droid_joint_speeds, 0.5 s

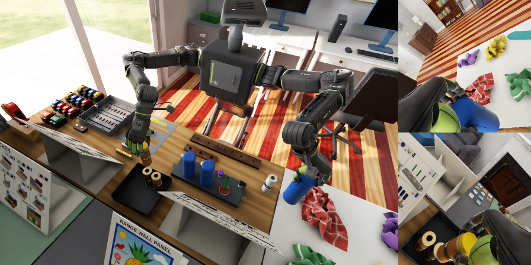R joints 95 35 -89 89 -113 69 -132, 601 -129 256, -1 -1 -100, 98 17 -1, 33, tips 16 23 124, 21 70 126, 3 72 125, -12 64 122, -28 66 109. L joints 130 45 -134 77 91 -108 127, 489 458 325, 0 -1 -100, 36 -93 1, 51, tips 15 -14 124, 21 -79 125, 4 -80 125, -13 -74 122, -28 -76 109. Torso joints 367. Base. Camera 964 272 891, -63 -28 -72, -46 89 5

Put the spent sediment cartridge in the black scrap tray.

[-0.10, 0.14, -0.03, -0.10, -0.04, -0.12, -0.08, 0.81, -0.002, -0.001, 0.000, 0.000, 0.000, 0.000, 0.001, -0.003, -0.002, 0.000, 0.000, 0.000, 0.000, 0.000, 0.000, 0.00, 0.00, 0.00, 0.00, 0.00, 0.00, 0.00, 0.62, 0.000, 0.000, 0.000, 0.000, 0.000, 0.000, 0.000, 0.000, 0.000, 0.000, 0.000, 0.000, 0.000, 0.000, 0.000, 0.000, 0.000, 0.000, 0.000]
